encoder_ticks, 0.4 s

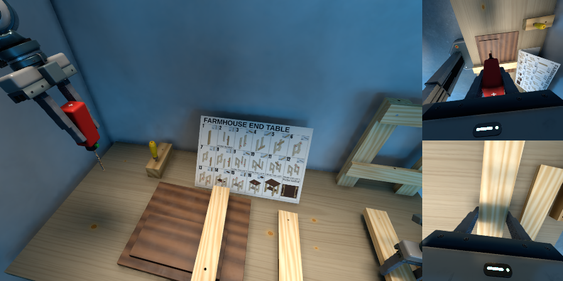R joints 66 70 -106 92 -102 53 31, 481 -538 49, -1 -1 -100, -5 -100 1, 74. L joints 107 76 -85 112 117 -97 -48, 470 392 509, 0 -31 -95, 100 0 0, 42. Torso joints 803. Base. Head 11 40. Camera 138 16 817, 75 15 -65, 19 -98 0
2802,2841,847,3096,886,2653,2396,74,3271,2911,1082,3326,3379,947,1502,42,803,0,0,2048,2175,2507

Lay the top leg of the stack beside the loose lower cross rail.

2770,2828,847,3016,921,2615,2330,64,3272,2911,1083,3326,3380,945,1502,32,803,0,0,2048,2176,2508
